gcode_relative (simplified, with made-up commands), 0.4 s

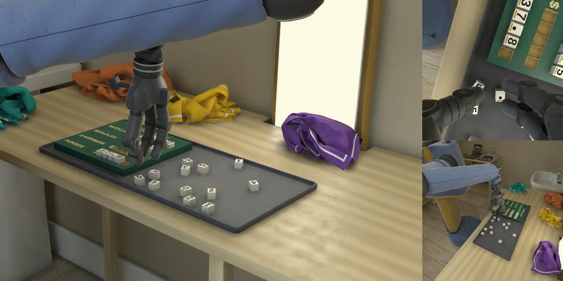R 515 -429 69, 4 8 -100, 99 -15 3, 22, tips 0 -23 177, 15 21 178, -15 22 179. Base. Camera -769 -947 629, 90 26 -36, 29 -96 2

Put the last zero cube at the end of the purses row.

G91 G1 X-27.4 Y-61.5 Z-6.4 A-2.3 B1.4 C-4.1 S22.0
